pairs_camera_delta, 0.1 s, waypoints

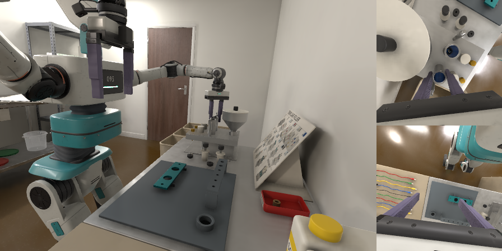R -196 -91 522, -6 97 24, 22 -22 95, 128. L 152 -32 1122, -6 97 24, -95 2 -30, 41. Base. Camera 394, 6 -97 -24

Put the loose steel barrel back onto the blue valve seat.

R: position x=+0 y=+0 z=+0 | L: position x=+0 y=+0 z=+0 rotation rx=+0.0 ry=+0.0 rz=-0.1 grip=+21 | base forward=+0 left=+0 turn_left=+0.0
